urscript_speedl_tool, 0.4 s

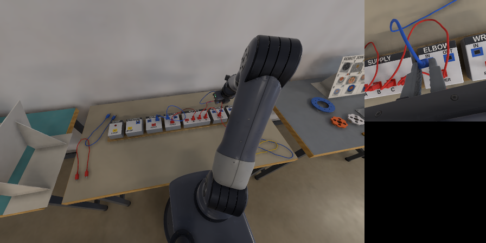R 222 606 594, -10 91 39, 97 1 24, 15. Base. Head -10 54. Camera 770, 0 81 59, 100 0 0

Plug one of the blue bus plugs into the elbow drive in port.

speedl(in_tool([-0.057, -0.005, 0.108, -0.05, 0.10, 0.10]), a=5)
rq_move(255)
set_base([0.000, 0.000, 0.000])
set_head([0.00, 0.00])
